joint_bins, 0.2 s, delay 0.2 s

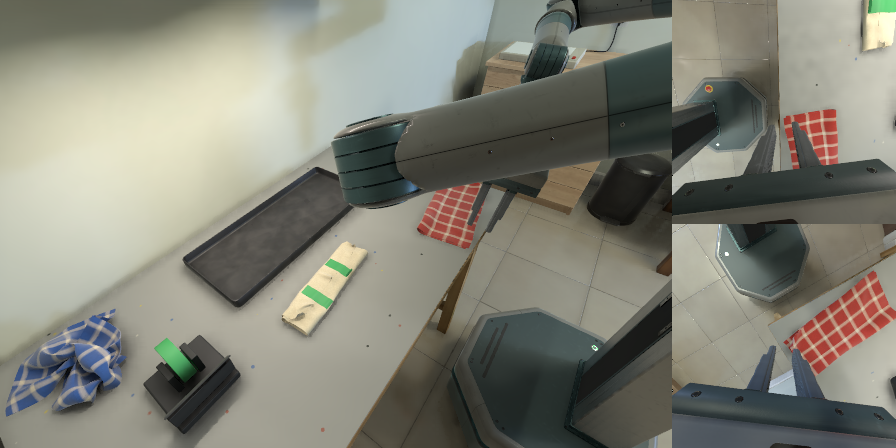R joints 73 41 -103 139 -121 81 -41, 390 -145 876, 7 7 -99, 61 79 10, 30. L joints 73 33 -107 144 54 -90 32, 345 131 876, 10 0 -99, 99 13 10, 30. Torso joints 774. Base. Camera 252 743 1378, 48 -56 -67, -79 -62 -5

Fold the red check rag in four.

127 123 125 120 130 126 128 66 128 128 128 128 128 128 128 60 128 128 128 128
